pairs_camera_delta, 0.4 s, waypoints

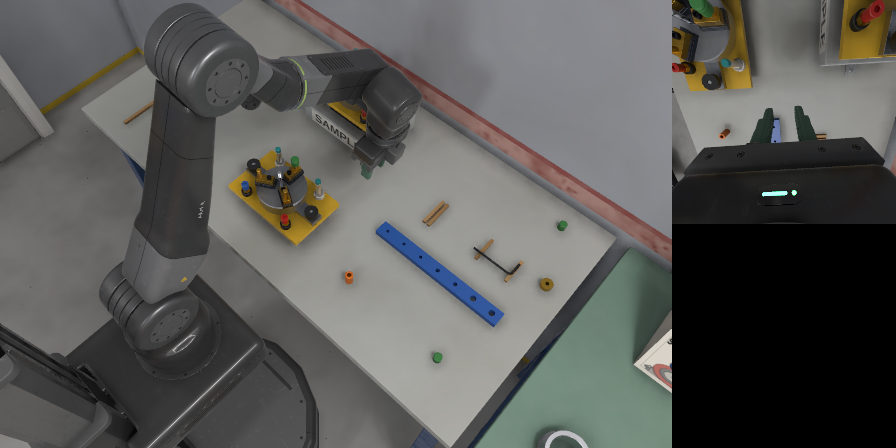R 75 -115 1129, -9 41 91, 66 -66 36, 30. Base. Camera 1068, -1 -49 -87

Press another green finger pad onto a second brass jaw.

position x=+137 y=+27 z=+2 rotation rx=+5.5 ry=+8.5 rz=+22.8 | base forward=+0 left=+0 turn_left=+0.0
